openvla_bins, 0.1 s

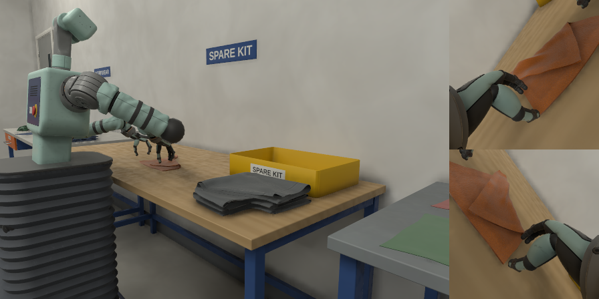R -282 48 1547, 3 98 19, 62 -16 76, 47, tips 13 9 104, 18 69 105, 4 69 105. L -436 20 1742, 5 98 17, -90 12 -42, 47, tips 13 -10 104, 18 -69 105, 4 -69 105. Base. Camera 349, 0 -99 -16

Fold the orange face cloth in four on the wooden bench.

128 133 130 128 135 129 148 128 128 128 128 128 128 128 128 128 128 133 129 128 123 128 149 128 128 128 128 128 128 128 128 128 128 128 128
